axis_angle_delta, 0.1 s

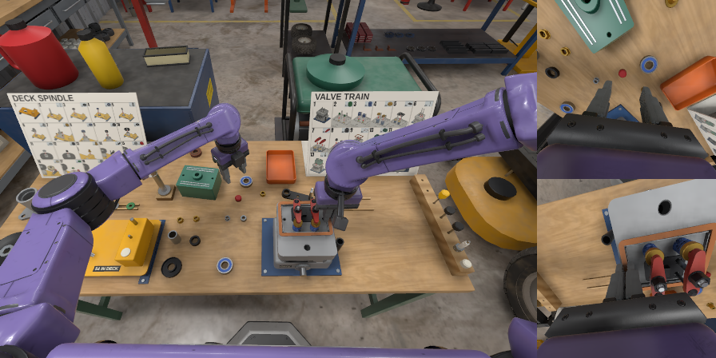R 416 -152 168, 0 -4 -100, -2 100 -4, 7. L 579 115 132, 0 0 -100, 67 -74 0, 50. Base. Camera 124 2 716, 60 1 -80, 1 -100 0

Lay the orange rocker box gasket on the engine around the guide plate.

right position: 0.0 -0.1 -0.1; rotation: 0.21 0.81 -0.54 0.1; gripper: 2.2
left position: 0.0 0.0 0.0
base: 0.0 0.0 0.0
